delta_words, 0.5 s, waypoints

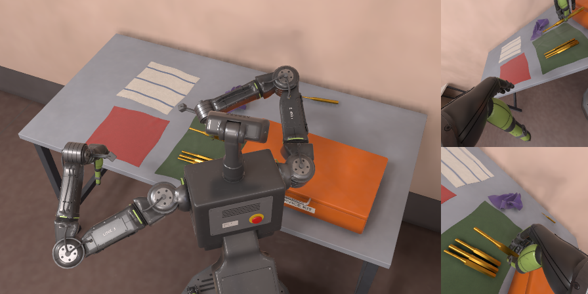R -56 1407 1343, -3 100 -8, 39 8 92, 11, tips 15 33 124, 22 58 126, 4 59 126, -12 58 121, -28 53 109. L -435 1331 1116, 0 100 0, -12 0 -99, 96, tips 15 12 123, 21 -106 124, 4 -106 125, -13 -107 122, -28 -104 102. Base. Camera 1562, -2 74 67, 100 2 0

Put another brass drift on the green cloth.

R left 41 down 54 near 15 ccw 3 close 11t502521492i499487495m501493497r500499500l500500500 L right 0 tipaway 0 B500500500
